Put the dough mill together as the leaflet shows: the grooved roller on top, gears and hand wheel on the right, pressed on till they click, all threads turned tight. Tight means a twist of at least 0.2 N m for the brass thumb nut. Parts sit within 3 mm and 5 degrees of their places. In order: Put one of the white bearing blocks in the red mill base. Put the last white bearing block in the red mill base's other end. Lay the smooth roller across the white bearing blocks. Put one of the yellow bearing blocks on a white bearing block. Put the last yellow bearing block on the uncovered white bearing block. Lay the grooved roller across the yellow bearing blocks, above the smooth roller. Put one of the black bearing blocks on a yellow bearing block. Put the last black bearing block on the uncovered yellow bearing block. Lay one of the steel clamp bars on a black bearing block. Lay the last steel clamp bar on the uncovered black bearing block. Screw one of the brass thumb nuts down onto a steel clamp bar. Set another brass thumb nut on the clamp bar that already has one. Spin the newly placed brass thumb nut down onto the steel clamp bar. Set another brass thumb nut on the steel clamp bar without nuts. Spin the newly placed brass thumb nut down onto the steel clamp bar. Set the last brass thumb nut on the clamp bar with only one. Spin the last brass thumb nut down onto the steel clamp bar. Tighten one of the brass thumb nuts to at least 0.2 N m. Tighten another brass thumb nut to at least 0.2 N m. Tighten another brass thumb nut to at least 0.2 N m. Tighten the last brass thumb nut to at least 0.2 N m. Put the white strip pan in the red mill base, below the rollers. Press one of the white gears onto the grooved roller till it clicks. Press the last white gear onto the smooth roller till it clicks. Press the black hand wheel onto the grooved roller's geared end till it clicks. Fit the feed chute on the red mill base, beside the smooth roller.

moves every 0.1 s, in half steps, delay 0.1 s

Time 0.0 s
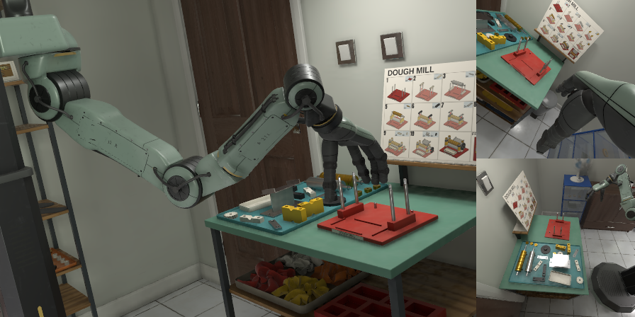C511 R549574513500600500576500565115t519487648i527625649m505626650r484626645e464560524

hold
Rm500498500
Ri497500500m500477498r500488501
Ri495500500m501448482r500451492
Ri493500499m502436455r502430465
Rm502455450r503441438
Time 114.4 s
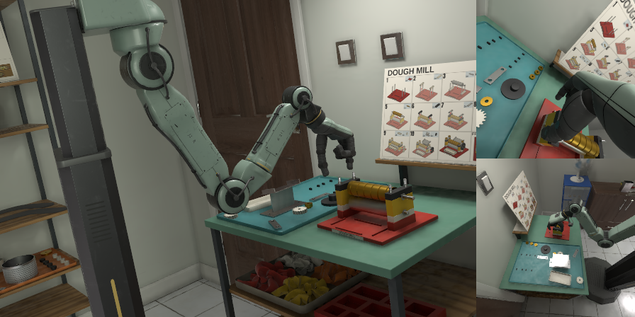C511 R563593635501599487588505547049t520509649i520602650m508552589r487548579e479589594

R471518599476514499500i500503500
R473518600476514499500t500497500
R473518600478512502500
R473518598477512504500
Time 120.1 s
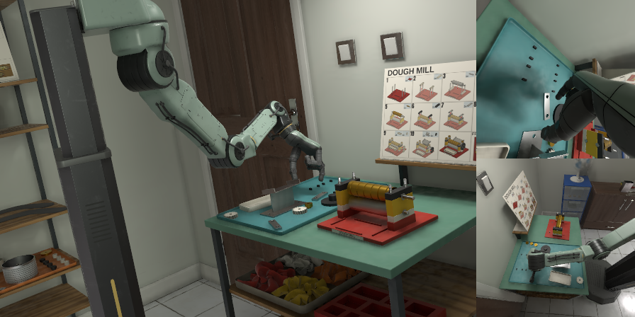C511 R547611691487589456597520511045t520512648i520598646m508552590r487548580e481568637

R507502493511520495500t501509484i502491484
R507502491511520493500t501506488i502491490
R507502491511520493500t502506491i502491496
R507504491511520493500t501506495i500497499
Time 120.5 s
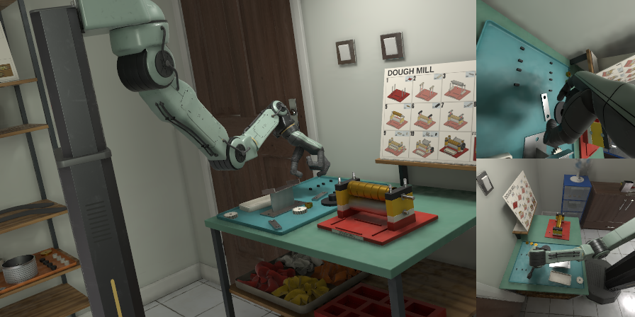C511 R548612690485592465599516499030t521521632i522587631m508552590r487548580e481569636

R507504493511520493500t501508498i500497500
R507504493511520493500t499499502i500498499
R505504492511520491500t500500502i501494498m500500498r500500498
R505504491509522491500t500501499i500498500m500501500r500499500
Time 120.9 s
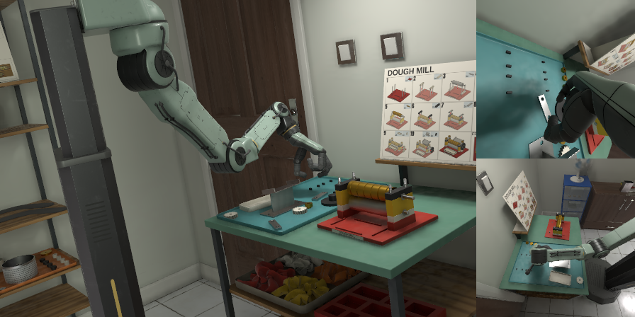C511 R550613688486596477598510483022t522526631i523582630m508552589r487549579e481571633

R505504491509520491500t501504498i500500501r500500501
R505504492509520491500t501506497i501497499m500500499r500500499
R505504492507520491500t500501499i500501500m500500501r500501500
R505502492507520491500t500501500i500499500
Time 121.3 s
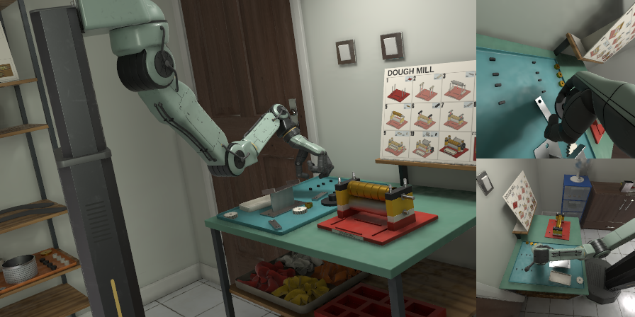C511 R551614687490598485595505468016t522531628i524579629m508552589r487548579e480573631

R505504492507520489500t500500501i499502501m500500501r500500501
R505504492507520489500
R505504494507520489500
R505506494507520489500
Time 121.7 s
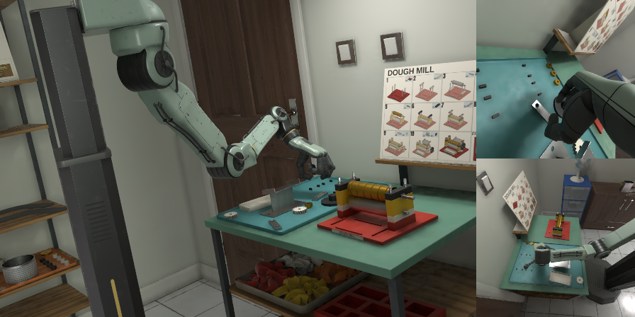C511 R553615686496600493589500454017t522531629i523581630m508553590r487549580e479574630

R505508492505518491500
R503512494503516490500
R502516496503512492500
R502518496503510494500
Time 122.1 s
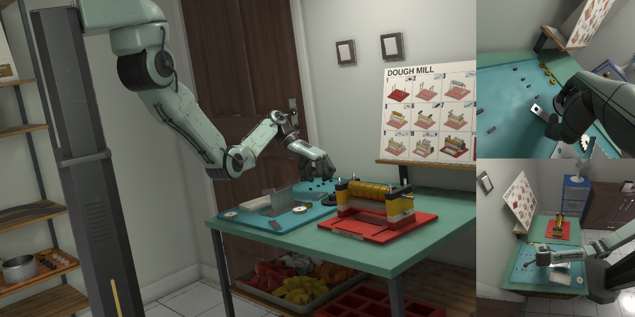C511 R554618685502600496582496443017t522531629i523581630m508553590r487549580e478575630

R502518496
R500516498
R500510500500500500500
hold
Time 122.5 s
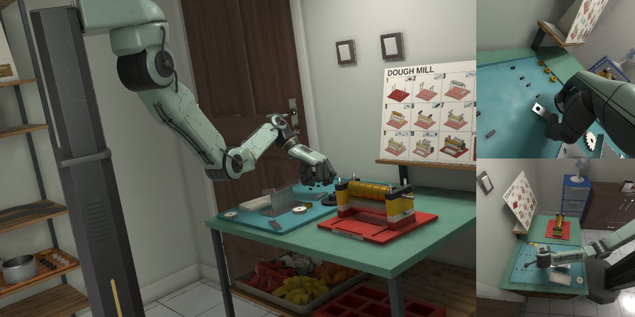C511 R554621684504600497581495441017t522531629i523581630m508553590r487549580e478575629

hold
hold
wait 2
R500522498500502500500
R500544498500504498500
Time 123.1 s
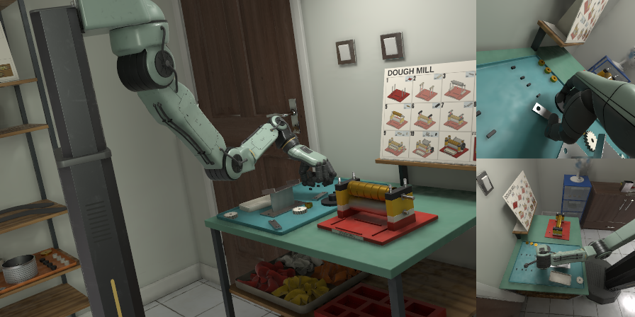C511 R554623684504600497580495441017t522531629i523581630m508553590r487548580e478575629

R500550498
R500544500
R500526500
hold
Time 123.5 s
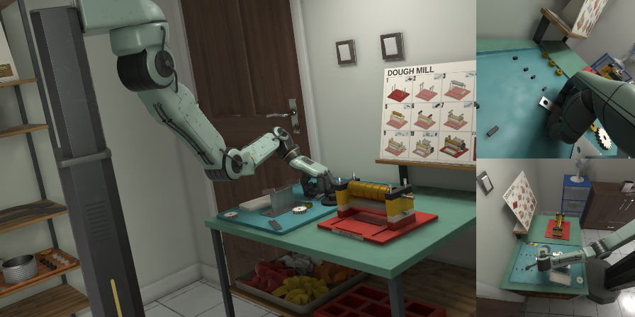C511 R554631685504600497580495440016t522532628i523581630m508553590r487548580e478575629

Rt500503501i500497500
Rt500504501i501495500
hold
Ri501495500
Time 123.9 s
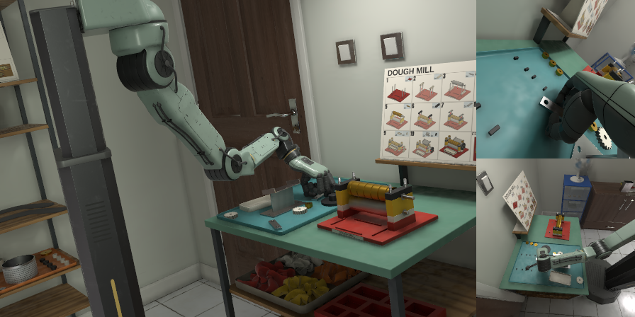C511 R554631685504600497580495440013t522533628i523578630m508552590r487548580e478575629

Rt500503500i500495500
Rt500503500i500495500
Rt500504500i500498500
Rt500504500i500501500
Rt501502499i501497499
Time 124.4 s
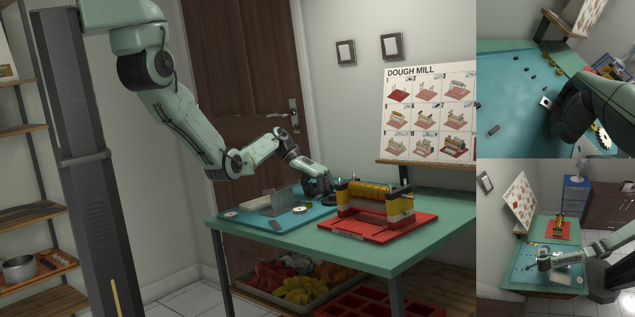C511 R554631685504600497580495440009t522536629i524574631m508552590r487548580e478575629

Rt501506498i501493497m500500497r500500497
Rt501510496i502488495m500499496r500500496
Rt501510496i502489495m500500496
Rt501512496i502488495m500500496r500500497
Rm500500496r500500497
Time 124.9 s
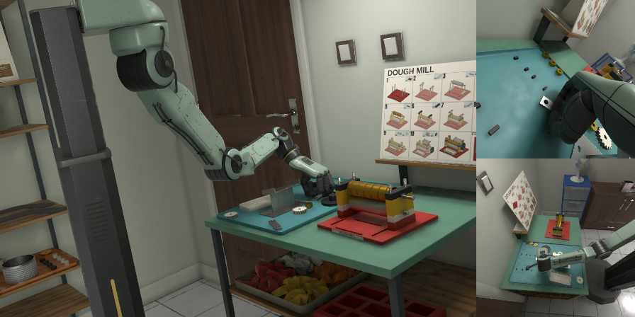C511 R554631685504600497580495440007t522536628i524572631m508552585r487549576e478575629

Ri502488494m500500496r500500497
Rm500500496r500501497
Rm500500496r500501497
R500502498
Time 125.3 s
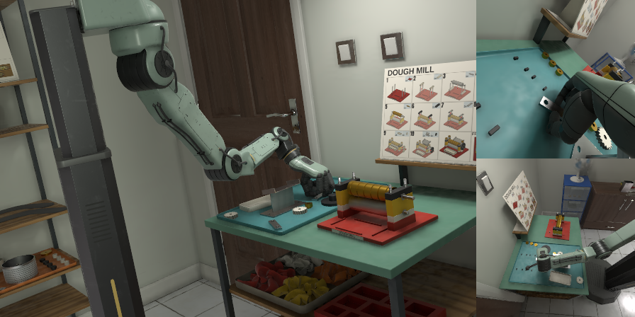C511 R554631685505600497580495440007t522536629i524572631m508552580r487549572e478575629

R500492498m500501497r500501497
R500478498
R500464498
R511456489500502500500t501512494m500501499r500502498
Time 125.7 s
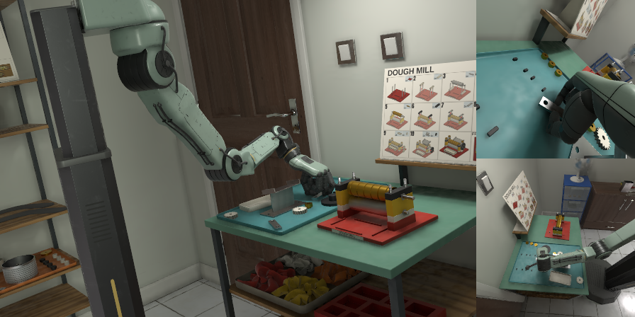C511 R554628684504600497580495440007t522536629i524572631m508553577r487550569e478576629

R532452469500504500500
R550456451500506500500
R561466438500508500500
R566472431500510500500
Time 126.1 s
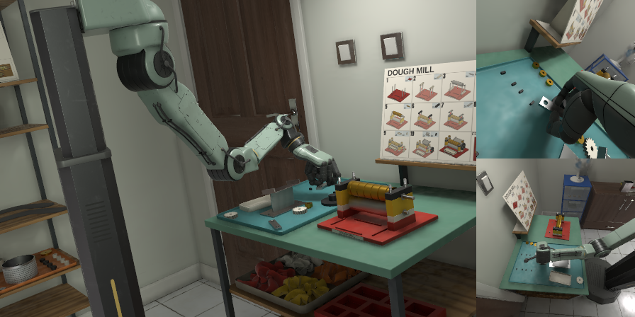C511 R562618677504600497577495437008t522536629i524572631m508554576r487552567e482575626

R566474427500510500500
R563474424500508500500
R559472422500508500500
R555472418498510500500
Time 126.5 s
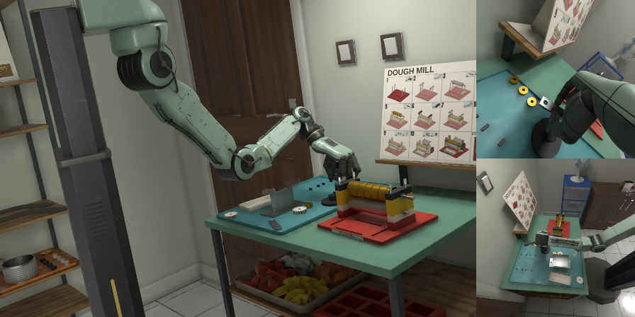C511 R576613660503600497573496432008t522536629i524572631m508554576r487552567e490575620

R550472415498510498500
R544472412500510498500
R538472410500510500500
R528472409498510500500
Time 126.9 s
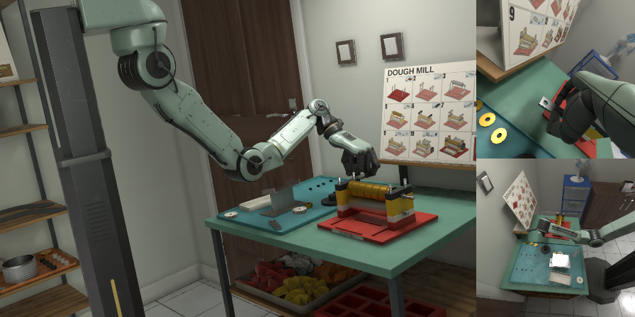C511 R587607641504600497568496426008t522536629i524572631m508554576r487552567e495575613

R521474406498510500500
R511476403498508500500
R501476401498508500500
R495474403500508500500
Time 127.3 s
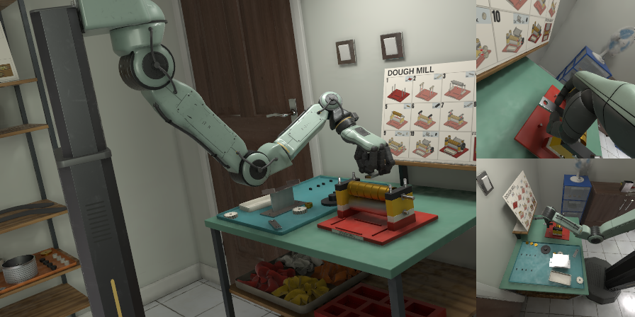C511 R591602623503600497563495423008t522536629i524572631m508554576r487552567e496577606

R491476402500510500500
R491476404498510500500
R490478406498508500500
R493484421498506500500
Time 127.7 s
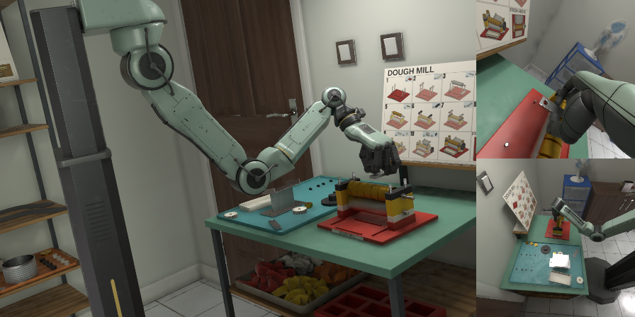C511 R589596601503600497558495418008t522536629i524572631m508554576r487552567e495580597

R494494441498506500500
R496500465
hold
hold
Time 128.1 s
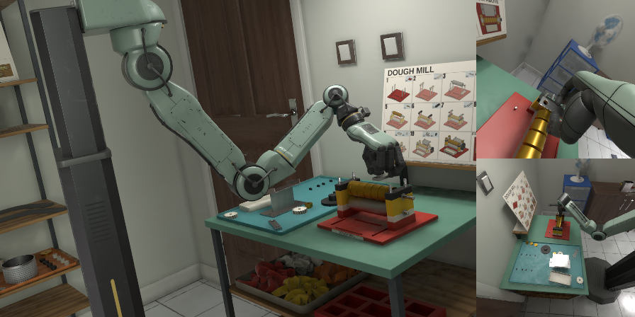C511 R588595587503600496554495416008t522536629i524572631m508554576r487552567e494582592

hold
R500498500
hold
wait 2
R512500483502500500500
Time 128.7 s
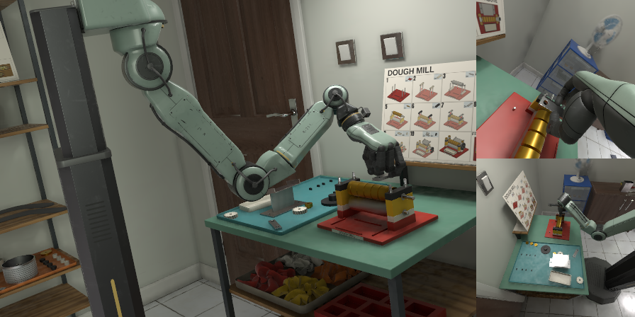C511 R588594588503600496554495416008t522536629i524572631m508554576r487552567e495582592

R524500468504502498500
R526502465
R519506470502500498500
R512510483
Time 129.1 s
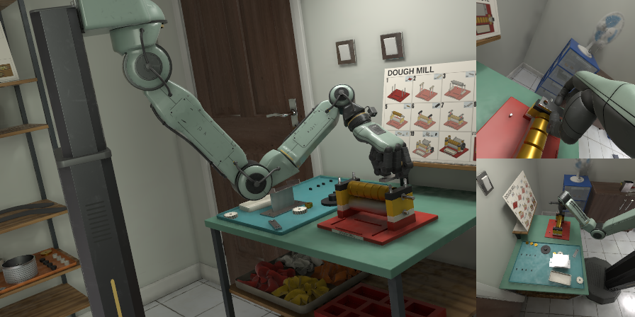C511 R593595582504600498554496416008t522536629i524572631m508554576r487552567e497581589

R502516496
R500518500
R498518500
R498518500
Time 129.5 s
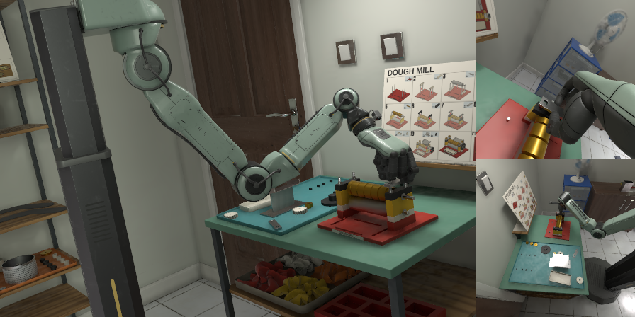C511 R594598580504600498554496416008t522536629i524572631m508554576r487552567e496582588

R500516500
hold
R500504500
hold
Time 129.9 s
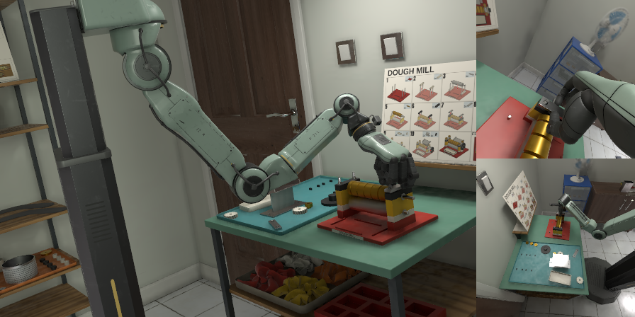C511 R593601580504600498554496416008t522536629i524572631m508554576r487552567e495582588

hold
Rt501509496i501491496
Rt500503499i500497499
Rt500499500i501500500
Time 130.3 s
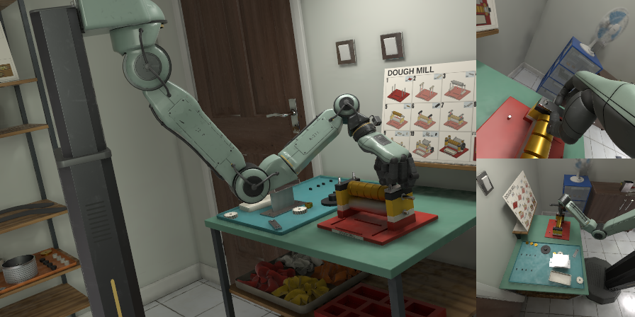C511 R593601580504600498554496416008t522536629i524572631m508554576r487552567e495582588

Ri500501500
Rt500499500
Rt500498500i499502500
Rt500496500i499503499
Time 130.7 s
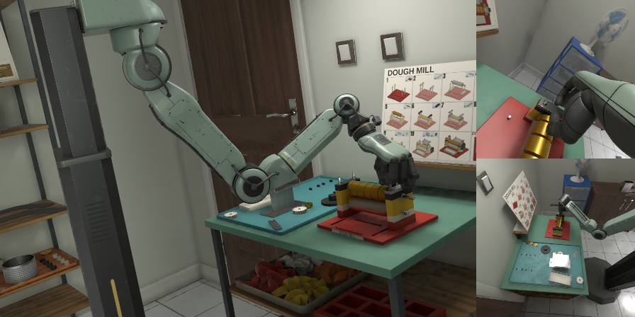C511 R593601580504600498554496416010t522535629i524573631m508554576r487552567e495582588

Rt500494500i499508499m500499504r500498504
Rm500500507r500498506
Rt500496500m500500507r500499506
Rm500500507r500499507
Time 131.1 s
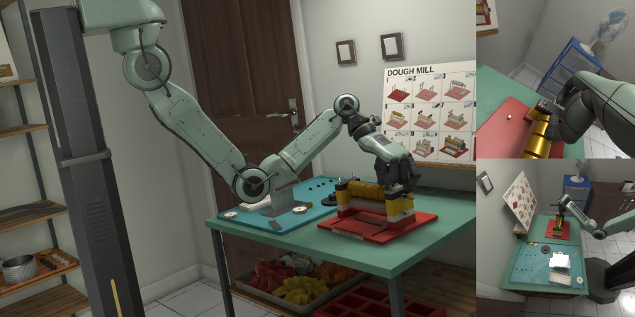C511 R593601580504600498554496416019t522529629i523581630m508554582r487550572e495582588

Rm500499506r500499506
Rt501500500m500499505r500498505
hold
Rt501501500
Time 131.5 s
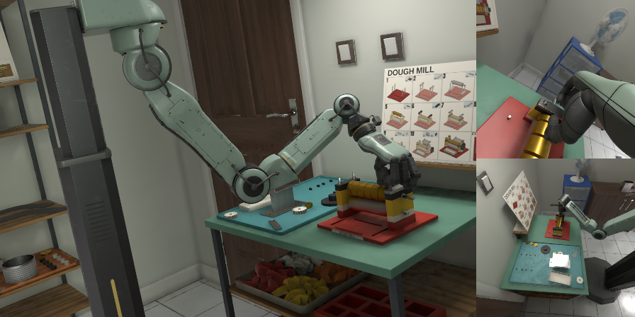C511 R593601580504600498554496416020t523528628i523581630m508552589r487548579e495582588

R500498500t500501500m500500501r500500501
R500486500
R500474500t499501500
R500472500t499502500
R500474500t500503500
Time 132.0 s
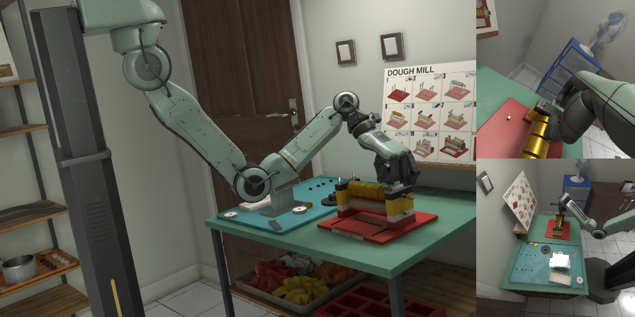C511 R593598580505600498554496416018t522530629i523581630m508552590r487548580e496581588

R500484500t500502500
hold
hold
hold
R500490500e502488500
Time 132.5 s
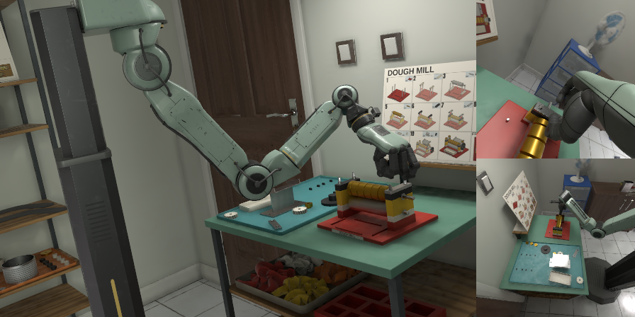C511 R593595580504600498554496416016t522532629i523581630m508552590r487548580e497581588

R500474500e502472500
R500464500e500462500
R500466500e500464500
R500480500e500478500
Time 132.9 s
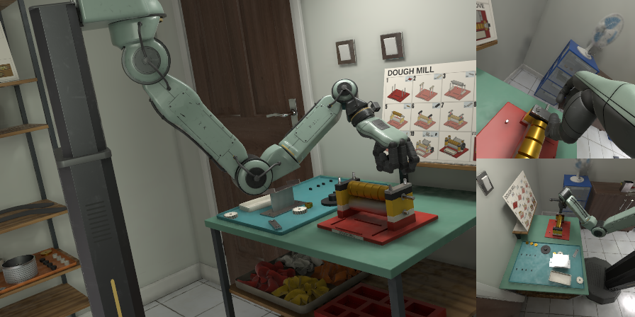C511 R594590580504600498554496416016t522532629i523581630m508552590r487548580e497576588

R500494500
hold
hold
hold
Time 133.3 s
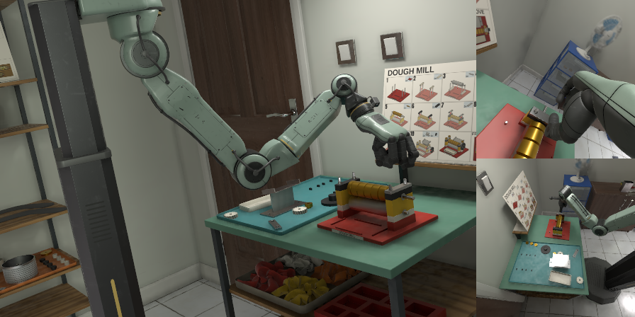C511 R594588580504600498554496416016t522532629i523581630m508552590r487548580e497573588

R481502510500492504500t500499500i500501500
R457508523499480508500t500497500i500502500
R436514535499470512500t500496500i500503500
R421518543498464514500t500498500i500502500
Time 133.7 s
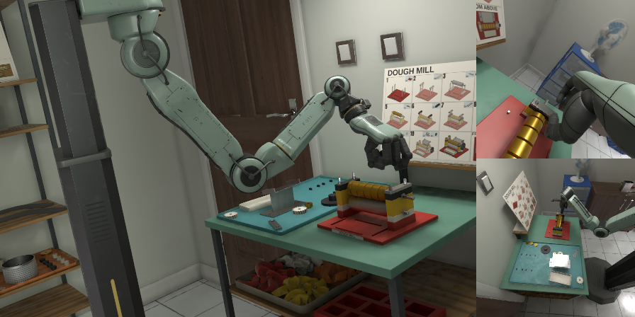C511 R585589585499600498565499424020t522529628i523583630m508552590r487548580e491577588

R414520547496460516500t500496500i499504500
R412520549494458515500t500498500i499502500
R412520551494458515500t500495500i499504500
R410522550492458515500t500498500i500501500
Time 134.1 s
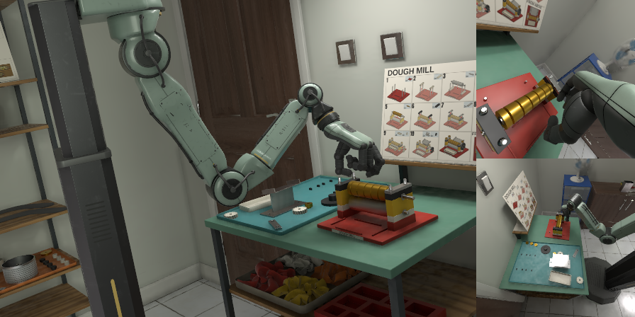C511 R565593595491599492585504448025t522526628i522587630m508552590r487548580e476583588

R410522550490458515500t499496502i499504502
R410522550490458515500t500499500i500502500
R410520552490458515500t499496505i499505504
R408520552489458513500t499497503i499503502
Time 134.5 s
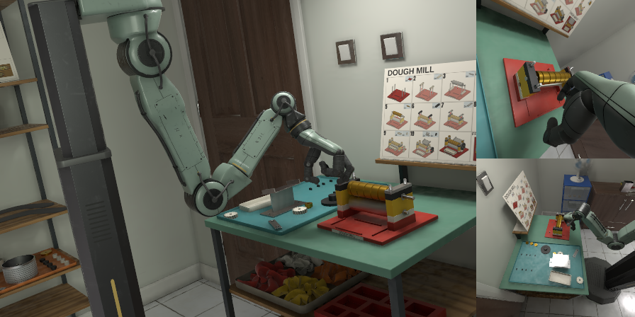C511 R545598606486597479597509477030t522522630i522591632m508552590r487548580e461587586

R408522552489458511500t496494509i498505508
R408522552489458511500t498497505i499501502
R408522552487458511500t498497506i499503506
R406522552485458508500t500499502i500500501
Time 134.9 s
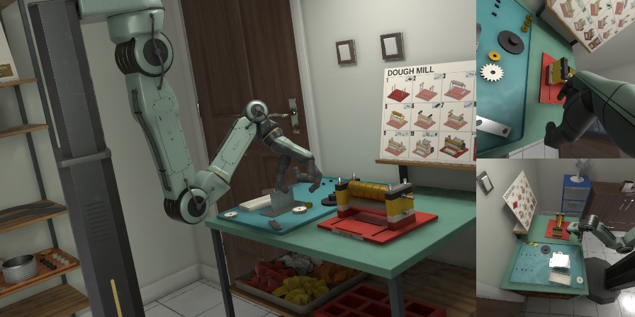C511 R525602616489593465599515507038t519517638i520595638m508552590r487548580e449589581

R408522552485460506500t499497505i499504507
R410522550487462507500t501497505i500501504
R412524549487462507500t501497505i500503506
R417528545487464505500t501499502i500501502
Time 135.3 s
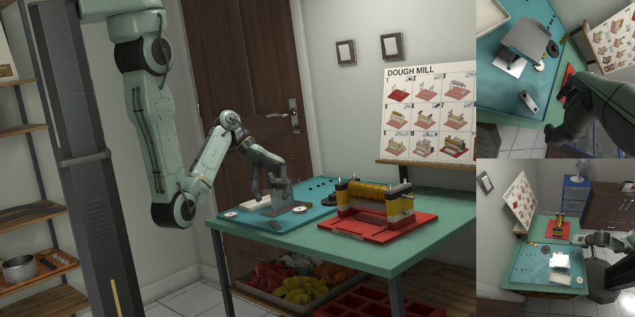C511 R505607627499588452592520534043t519513644i519598645m508552590r487548580e442589575

R440534532492474503500t501499503i500504505
R466538518496486504500t498495503i500506503
R487528509500494502500t499495503i500505503
Rt501496502
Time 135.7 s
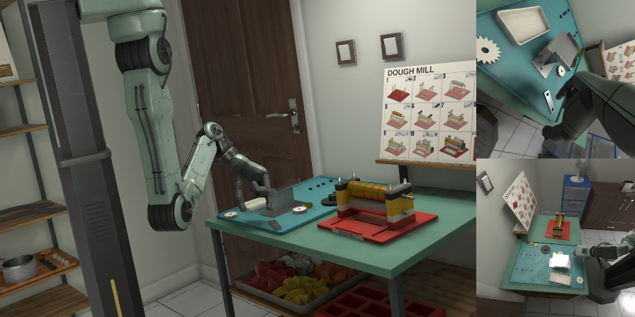C511 R497614631505585448586523545051t518509648i519605650m508552590r487548580e441589570

hold
Rt500499500
hold
hold
R500520502
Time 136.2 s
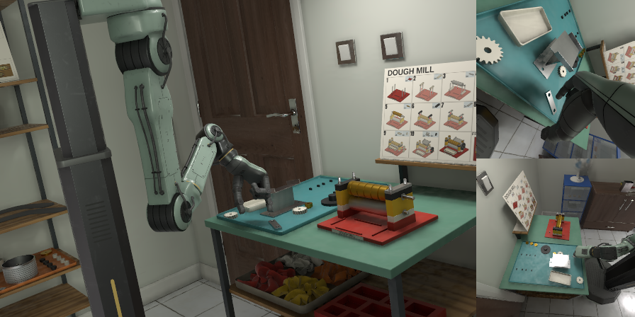C511 R497614631505585448586523546053t519507649i519606650m508552590r487548580e441589570

R502538502500502500500
R502538500
R502528500
R513516495
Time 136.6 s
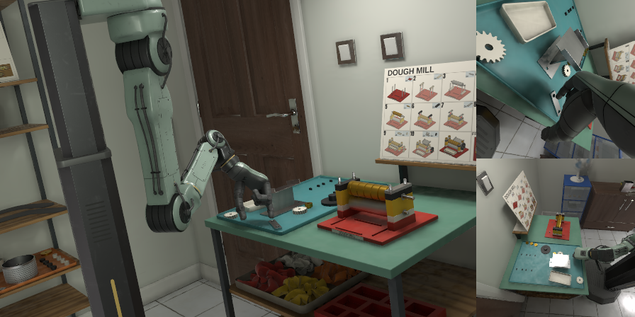C511 R497621631504585448586523545053t519507649i519606650m508552590r487548580e440589568

R527506489
R534502484t501500500
R536502484i500501499
R534502484i500502499
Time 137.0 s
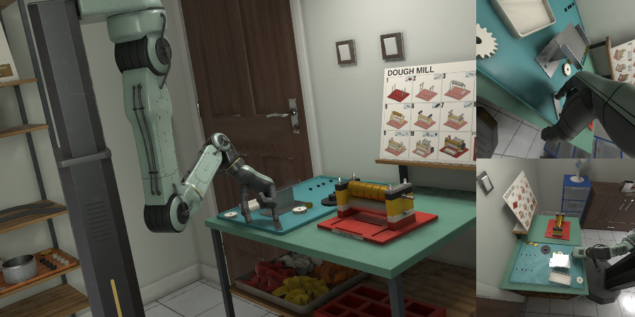C511 R502622629504586448586523545052t519507649i519603650m508552590r487548580e439589569

R530500485
R519492492i500503500
R508484497i500503500
R502478500
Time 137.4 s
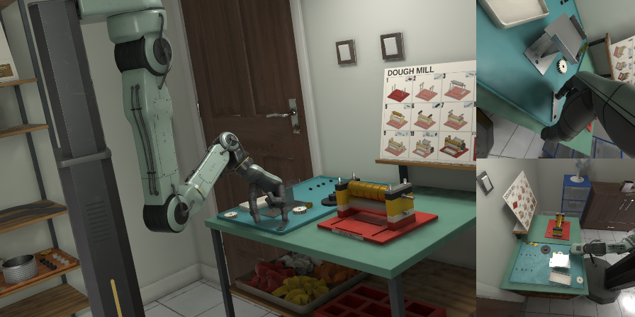C511 R507621627504586448586523545053t520507649i519605650m508552590r487548580e439589569

R500476500i500500501
R498478500i500499500
R500484500
R500492500i500499500
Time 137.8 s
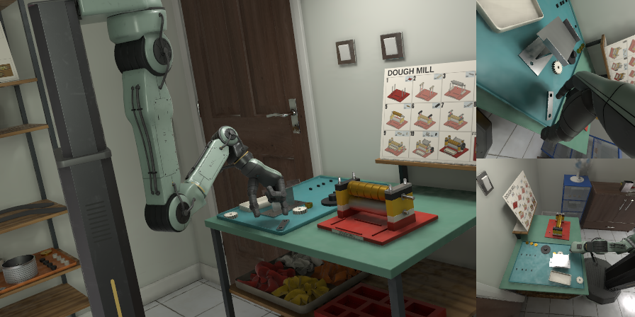C511 R508616627504586449586523545053t520507649i519605650m508552590r487548580e440589571

hold
hold
hold
R504482502502500500500
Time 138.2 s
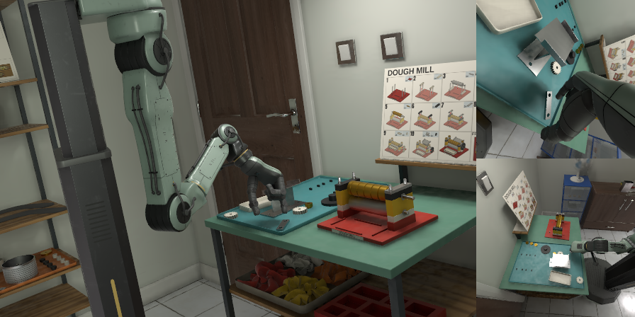C511 R508615627504586448586523545053t520507649i519605650m508552590r487548580e440589571

R511462507506498501500
R526448517514496502500
R539442527522496502500
R551440534530494503500
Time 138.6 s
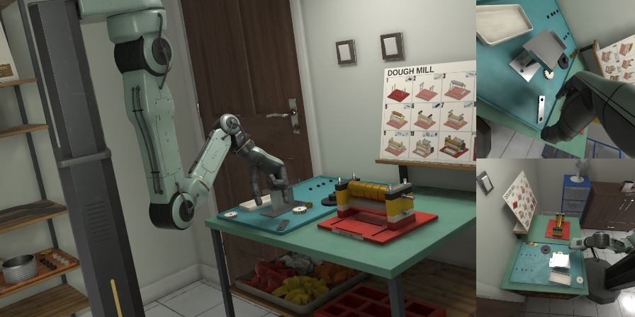C511 R513605631504590458585519549053t520507649i519605650m508552590r487548580e444589577

R556440536532492504500
R556440536534494504500
R556442536534494504500
R555444532532494506500
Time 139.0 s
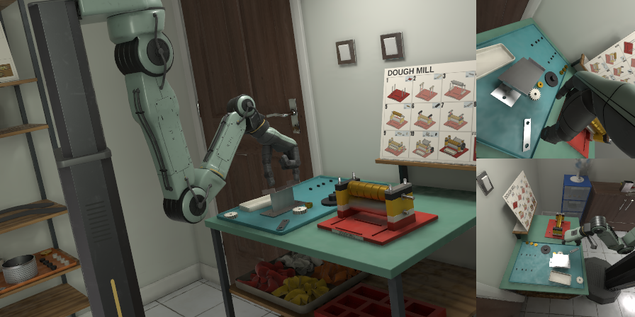C511 R525593640503598482582509557053t520507649i519605650m508552590r487548580e454589586

R549450530528494505500
R540462525522496502500
R526474517516496502500
R513486509510498501500
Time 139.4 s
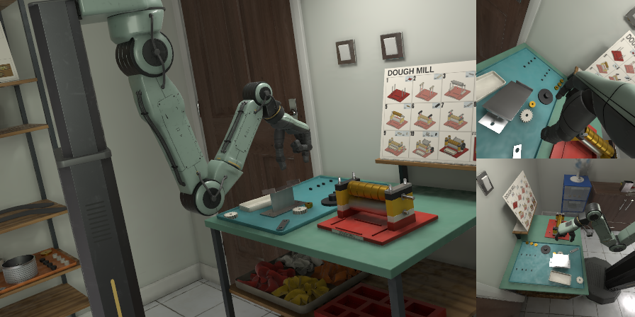C511 R534584646500600498579501561053t520507649i519605650m508552590r487548580e463587590

R504494502
hold
hold
hold
